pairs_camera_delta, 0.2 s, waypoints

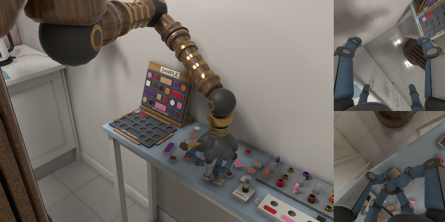R 157 217 966, 0 86 51, 51 -44 74, 8, tips 0 -11 178, 34 0 132, 0 17 178, 17 0 149. L -385 -356 1328, 0 86 51, 89 24 -40, 195, tips 0 110 179, 110 0 179, 0 -110 179, -110 0 179. Base. Camera 709, 0 -86 -52

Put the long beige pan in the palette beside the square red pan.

R: position x=+0 y=+1 z=+1 rotation rx=+0.1 ry=-0.2 rz=+0.0 grip=-8 thumb thumb_x=+0 thumb_y=+8 thumb_z=-3 index index_x=+0 index_y=+0 index_z=+0 middle middle_x=+0 middle_y=-7 middle_z=-4 ring ring_x=+0 ring_y=+0 ring_z=+0 | L: position x=+0 y=+0 z=+0 rotation rx=+0.0 ry=+0.0 rz=+0.0 | base forward=+0 left=+0 turn_left=+0.0
